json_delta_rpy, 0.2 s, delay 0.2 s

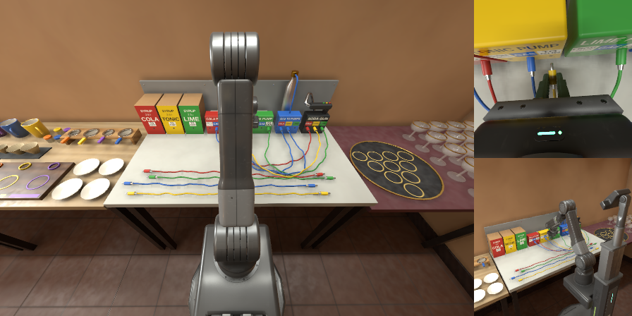R 654 -57 52, 38 0 -92, 1 -100 0, 14. Base. Head 0 46. Camera -87 0 600, 70 0 -72, 0 -100 0

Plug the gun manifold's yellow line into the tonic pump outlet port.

{"arm": {"position": {"x": 4.9, "y": 0.0, "z": 0.3}, "rotation": {"roll": 0.0, "pitch": 0.5, "yaw": -0.5}, "grip": 0.00}}
